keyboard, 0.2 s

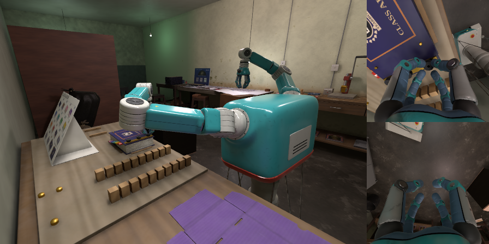R 405 136 1228, 1 100 0, -15 0 99, 28, tips 0 -21 123, 21 0 123, 0 21 124, -21 0 123. L -188 318 848, 0 100 -1, 52 1 85, 19, tips 0 17 123, 15 0 123, 0 -15 123, -17 0 122. Base. Camera 410, 0 30 95, 100 1 0

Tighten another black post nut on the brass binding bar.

L> a5 r7 s4 q23 z8 thumb 0 1 0 index 4 0 0 middle 0 -3 0 ring -1 0 0
